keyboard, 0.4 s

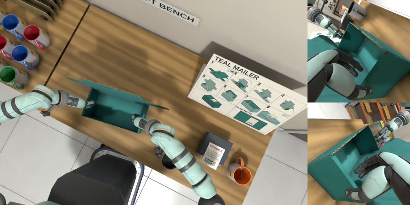R -56 957 28, 8 96 25, -95 0 30, 33, tips 13 17 104, 17 64 105, 3 63 105. L -309 957 109, 8 96 25, -95 0 30, 34, tips 12 -16 104, 17 -63 105, 1 -62 105. Base. Camera 1090, -1 99 11, 100 1 0

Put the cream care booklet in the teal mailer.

R> d3 r21 s16 L> a11 r21 s11 index 0 0 1 middle 1 0 0
